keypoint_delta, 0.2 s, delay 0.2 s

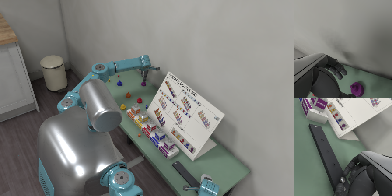R 321 1084 589, 0 100 0, 40 0 92, 12, tips 17 28 106, 18 66 108, 6 44 74. L 41 1027 1378, 0 100 -1, 10 -1 -99, 47, tips 15 -16 124, 23 -78 125, 6 -78 125. Base. Camera 1092, 4 66 75, 100 -6 0

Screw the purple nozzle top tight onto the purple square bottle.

R500501500503501506497501493t500505500i500494499m500500500 L500500500499500504500500496t500500500i500500500m500501500 B500500500
